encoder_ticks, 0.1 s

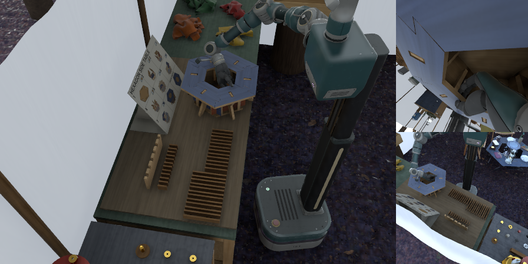R joints 39 65 -78 66 136 -85 41, 345 -295 947, -44 90 8, 4 11 -99, 8, tips 15 33 125, 23 57 126, 6 56 124, -10 43 56, -22 42 51. Torso joints 860. Base. Camera 570 966 2191, -3 -63 -78, -100 9 -4
2496,2792,1166,2804,3597,1085,2513,8,15,33,125,23,57,126,6,56,124,-10,43,56,-22,42,51,860,0,0,2048

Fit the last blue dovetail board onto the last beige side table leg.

2502,2803,1165,2816,3583,1096,2521,10,15,33,125,23,58,126,6,57,124,-10,43,56,-21,42,51,860,0,0,2048
